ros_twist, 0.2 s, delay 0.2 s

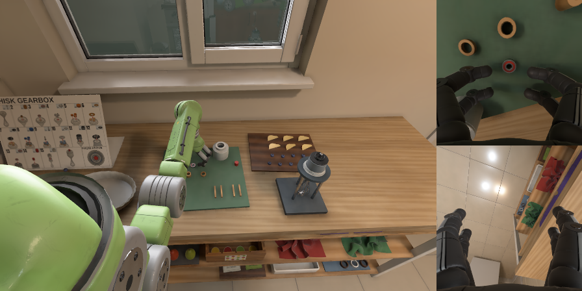R 473 -425 185, 0 0 -100, 64 77 0, 126, tips 18 -74 147, 18 74 147, -18 74 147, -18 -74 147. L 559 393 24, 0 -1 -100, -13 99 -1, 46, tips 18 31 131, 18 -31 131, -18 -31 131, -18 31 131. Base. Head 28 46. Camera 105 38 702, 61 33 -72, 47 -88 0

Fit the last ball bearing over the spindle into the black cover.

right_twist: {linear: {x: 0.000, y: 0.000, z: 0.000}, angular: {x: 0.00, y: 0.00, z: 0.00}}
right_gripper: {position: 0.126}
right_thumb: {thumb_x: 0.000, thumb_y: 0.000, thumb_z: 0.000}
right_index: {index_x: 0.000, index_y: 0.000, index_z: 0.000}
right_middle: {middle_x: 0.000, middle_y: 0.000, middle_z: 0.000}
right_ring: {ring_x: 0.000, ring_y: 0.000, ring_z: 0.000}
left_twist: {linear: {x: 0.000, y: -0.002, z: -0.011}, angular: {x: 0.00, y: 0.00, z: 0.00}}
left_gripper: {position: 0.044}
left_thumb: {thumb_x: 0.000, thumb_y: 0.000, thumb_z: 0.000}
left_index: {index_x: 0.000, index_y: 0.016, index_z: 0.000}
left_middle: {middle_x: 0.000, middle_y: 0.011, middle_z: 0.000}
left_ring: {ring_x: 0.000, ring_y: -0.017, ring_z: 0.000}
cmd_vel: {linear: {x: 0.000, y: 0.000}, angular: {z: 0.00}}
head: {pan: 0.00, tilt: 0.00}
